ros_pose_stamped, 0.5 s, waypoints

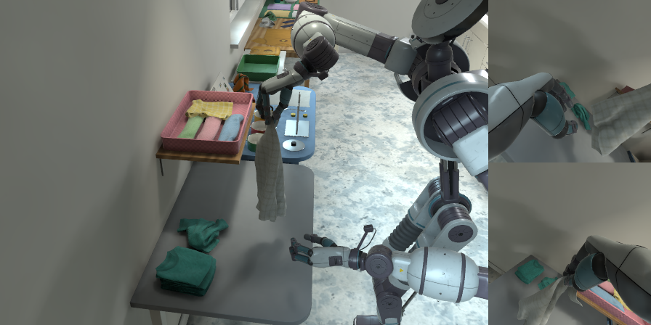R 561 104 1268, 16 13 -98, 97 14 18, 0, tips 21 49 154, 30 64 155, 6 61 154. L 429 279 919, 63 -73 -26, -76 -65 -1, 32, tips 21 -32 153, 30 -85 155, 6 -85 155. Base. Camera 456 1285 1892, 13 -82 -56, -99 -15 -1
right_pose: {position: {x: 0.5607, y: 0.1037, z: 1.2680}, orientation: {x: 0.646, y: 0.756, z: 0.102, w: 0.017}}
right_gripper: {position: 0.0000}
right_thumb: {thumb_x: 0.0207, thumb_y: 0.0493, thumb_z: 0.1537}
right_index: {index_x: 0.0300, index_y: 0.0640, index_z: 0.1553}
right_middle: {middle_x: 0.0063, middle_y: 0.0613, middle_z: 0.1536}
left_pose: {position: {x: 0.4294, y: 0.2792, z: 0.9188}, orientation: {x: 0.719, y: -0.334, z: 0.556, w: 0.252}}
left_gripper: {position: 0.0323}
left_thumb: {thumb_x: 0.0212, thumb_y: -0.0320, thumb_z: 0.1531}
left_index: {index_x: 0.0298, index_y: -0.0847, index_z: 0.1546}
left_middle: {middle_x: 0.0056, middle_y: -0.0848, middle_z: 0.1547}
base: {forward: 0.0000, left: 0.0000, turn_left: 0.000}

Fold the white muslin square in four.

right_pose: {position: {x: 0.5636, y: 0.1165, z: 1.2725}, orientation: {x: 0.696, y: 0.711, z: 0.098, w: 0.020}}
right_thumb: {thumb_x: 0.0252, thumb_y: 0.0834, thumb_z: 0.1386}
right_index: {index_x: 0.0285, index_y: 0.0395, index_z: 0.1438}
right_middle: {middle_x: 0.0065, middle_y: 0.0529, middle_z: 0.1486}
left_pose: {position: {x: 0.4311, y: 0.2805, z: 0.9120}, orientation: {x: 0.714, y: -0.296, z: 0.580, w: 0.258}}
left_gripper: {position: 0.0322}
left_thumb: {thumb_x: 0.0210, thumb_y: -0.0318, thumb_z: 0.1531}
left_index: {index_x: 0.0299, index_y: -0.0838, index_z: 0.1541}
left_middle: {middle_x: 0.0056, middle_y: -0.0844, middle_z: 0.1542}
base: {forward: -0.0001, left: -0.0003, turn_left: 0.000}
